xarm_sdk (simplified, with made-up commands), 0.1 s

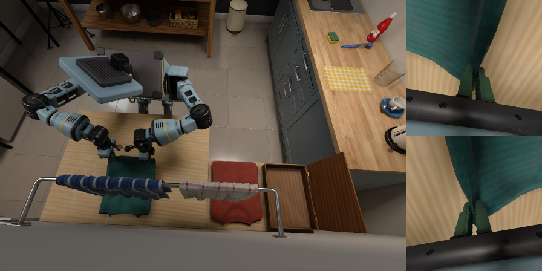R 508 -90 92, 22 1 -98, 98 1 22, 8. L 510 112 92, 21 -1 -98, -98 -1 -21, 7. Base. Camera 815 402 1131, -42 1 -91, -5 100 4
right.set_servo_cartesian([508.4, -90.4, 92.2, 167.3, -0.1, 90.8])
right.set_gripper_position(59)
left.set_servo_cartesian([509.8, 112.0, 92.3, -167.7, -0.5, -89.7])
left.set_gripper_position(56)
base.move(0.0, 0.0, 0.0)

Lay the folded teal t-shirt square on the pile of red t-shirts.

right.set_servo_cartesian([501.5, -91.1, 116.6, 167.8, 0.1, 90.7])
right.set_gripper_position(37)
left.set_servo_cartesian([504.7, 111.5, 116.5, -167.9, -0.3, -89.8])
left.set_gripper_position(34)
base.move(0.1, 0.0, 0.0)
